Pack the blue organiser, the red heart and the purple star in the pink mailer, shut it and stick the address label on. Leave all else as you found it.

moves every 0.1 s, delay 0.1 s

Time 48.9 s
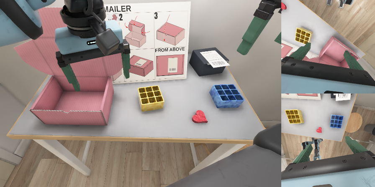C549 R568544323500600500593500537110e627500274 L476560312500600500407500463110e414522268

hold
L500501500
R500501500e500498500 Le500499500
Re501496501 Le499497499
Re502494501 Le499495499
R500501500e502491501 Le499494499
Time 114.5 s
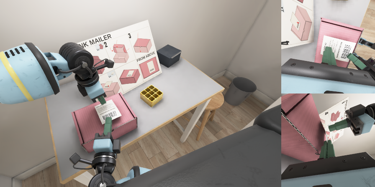C549 R469613315492505600497400505000e549624260 L462612334513599507549500413000e405547272

R501504499493500496500 L500517500
L500513500
R500499500499500500511 L500509500
R500497500 L500507500500500501500
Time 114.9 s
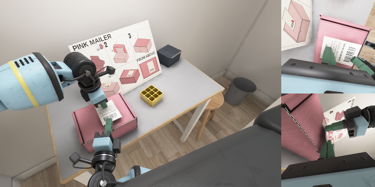C549 R469614315492513599493401512000e548625258 L462618334513599507550500413000e406551272

R500496500
hold
R500499496
R500499490e500501498
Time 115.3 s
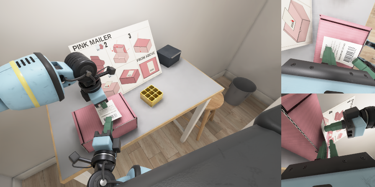C549 R469613314492513599493401512011e548625258 L462618334512599507550500413000e406551272

R501498483 Le500499500
R502495476
R502491470500500500540 L500503500
R502488466500500500540 L501496499
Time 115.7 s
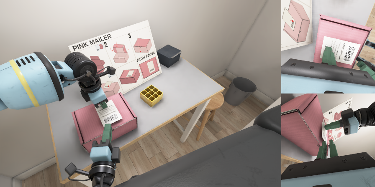C549 R470611306492513599493401512011e548625255 L462618334512599507550500413000e406550273

R506484471501501500540 L505493492
R513482481501501500540 L511493480
R521481493500500500537e512501500 L512498478
R527481504e518502507 L507503488
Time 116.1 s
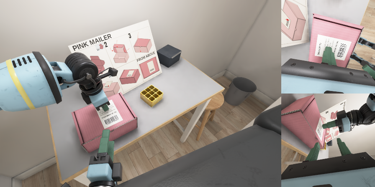C549 R476603295492513599493401512071e550626248 L466616327512599507550500413000e404548271

R529482511e520501509 L503507496
R527486514e519501509 L501510499
R519490510 L501504499
R508496505 L501495498
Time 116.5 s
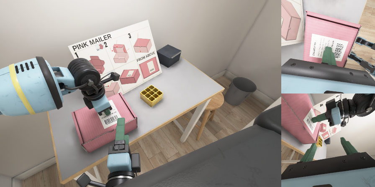C549 R487596300492513599494401512080e558626252 L467618326512599507550500413000e404550271

L504492491
R500500500 L510493481
L512499479
L508503487
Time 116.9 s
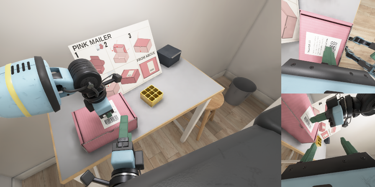C549 R488596300492512599493401512080e559626252 L471616320512599507549500413000e402548270

L503507495
L501510499
L500504500
L500492500
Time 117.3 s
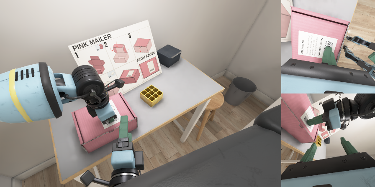C549 R488596300492512599493401512080e559626252 L471618318512599507550500413000e403549270

L500479500500500500540
L500466500500500500540
L500457499500500500540
L502452498500500500540
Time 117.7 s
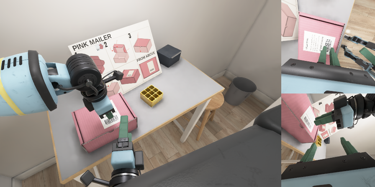C549 R488596300492512599494401512080e558626252 L471604318512599507550500413026e401542270

L503452496500500500540e500472498
L504457494500500500539e501474498
L504470494
L502487496
